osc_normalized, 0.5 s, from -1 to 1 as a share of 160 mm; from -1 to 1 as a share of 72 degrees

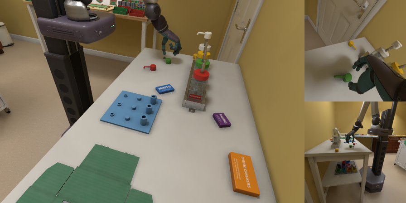R 448 188 925, 0 0 -100, 92 40 0, 42, tips 15 18 124, 24 76 125, 6 76 125, -10 40 66, -21 39 60. Base. Camera 586 -705 1289, -18 76 -63, 96 29 7

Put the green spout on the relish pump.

[0.003, -0.002, -0.015, 0.000, 0.000, 0.000, 0.11, 0.000, 0.000, 0.000, 0.000, 0.000, 0.000, 0.000, 0.000, 0.000, 0.000, 0.000, 0.000, 0.000, 0.000, 0.000, 0.000, 0.000, 0.000]
